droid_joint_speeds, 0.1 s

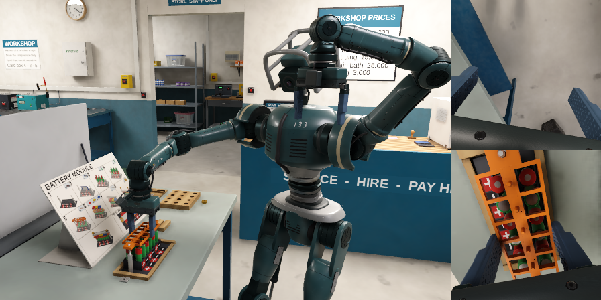R joints 78 27 -83 62 -100 86 0, 588 -203 94, 1 -1 -100, 56 -83 1, 59. L joints -8 138 44 99 -36 104 -141, 330 255 494, 0 0 -100, 0 100 0, 110. Torso joints 456. Base. Camera 1078 711 610, -67 -71 -23, -73 68 1

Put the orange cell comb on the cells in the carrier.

[-0.11, -0.04, -0.03, -0.09, -0.04, -0.13, -0.04, 0.55, 0.00, 0.00, 0.00, 0.00, 0.00, 0.00, 0.00, 0.00, 0.001, 0.000, 0.000, 0.00]
